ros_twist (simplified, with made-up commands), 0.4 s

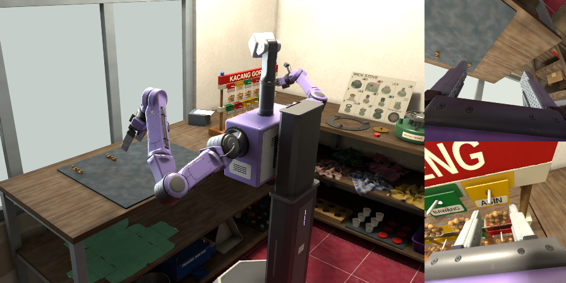R 517 -781 1007, 90 -7 -42, -8 -100 0, 49. L 356 444 1031, 47 17 -87, -34 94 0, 94. Base. Camera -815 1353 1621, 60 -71 -37, -76 -65 1

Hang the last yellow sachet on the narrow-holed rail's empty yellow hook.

right_twist: {linear: {x: 0.000, y: 0.000, z: 0.000}, angular: {x: 0.00, y: 0.00, z: 0.00}}
right_gripper: {position: 0.061}
left_twist: {linear: {x: 0.000, y: 0.000, z: 0.000}, angular: {x: 0.00, y: 0.00, z: 0.00}}
left_gripper: {position: 0.094}
cmd_vel: {linear: {x: 0.000, y: 0.000}, angular: {z: 0.000}}
